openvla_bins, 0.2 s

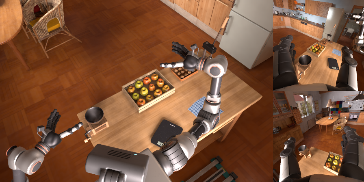R 164 -176 1049, -87 -30 38, 48 -70 53, 126, tips 0 -75 145, 23 74 147, 0 74 147, -23 74 147. L -325 135 987, 48 -68 56, 87 28 -41, 126, tips 0 76 145, 23 -74 147, 0 -74 147, -23 -74 147. Base. Camera 1452, -6 -60 -80

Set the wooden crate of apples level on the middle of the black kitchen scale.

128 128 128 128 128 128 255 128 128 128 128 128 128 128 128 128 128 128 128 128 128 128 128 128 128 255 128 128 128 128 128 128 128 128 128 128 128 128 128 99 127
